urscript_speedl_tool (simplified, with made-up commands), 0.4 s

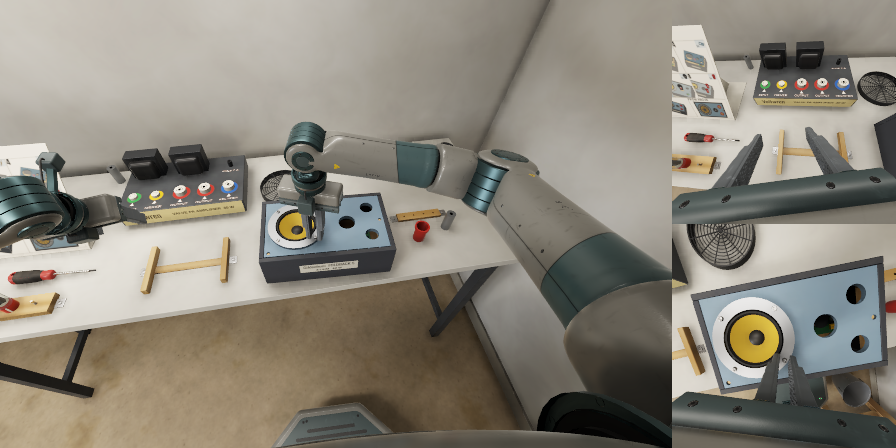R -51 587 432, 0 100 0, 98 0 -22, 16. L -480 513 403, -20 82 54, 94 0 35, 78. Base. Camera 724, 0 79 62, 100 0 0

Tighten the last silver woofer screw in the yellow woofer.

right: speedl(in_tool([0.000, 0.000, 0.000, -0.01, 0.00, -2.08]), a=5)
right: rq_move(223)
left: speedl(in_tool([0.000, 0.000, 0.000, 0.00, 0.00, 0.00]), a=5)
left: rq_move(100)
set_base([0.000, 0.000, 0.000])
